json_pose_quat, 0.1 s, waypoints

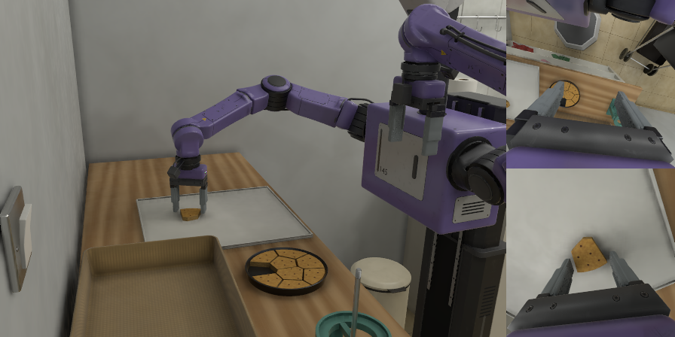R 597 -293 29, 0 0 -100, 89 -46 0, 68. L 260 200 318, 0 0 -100, 0 100 0, 94. Base. Camera 866 954 566, -33 -89 -32, -94 34 1
{"right": {"position": [0.597, -0.293, 0.029], "rotation": [0.001, -0.854, -0.521, -0.001], "gripper": 0.068}, "left": {"position": [0.260, 0.200, 0.318], "rotation": [0.000, -0.001, 1.000, 0.000], "gripper": 0.094}, "base": [0.000, 0.000, 0.000]}

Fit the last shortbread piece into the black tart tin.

{"right": {"position": [0.598, -0.292, 0.028], "rotation": [0.001, -0.856, -0.517, -0.001]}, "base": [0.000, 0.000, -0.001]}
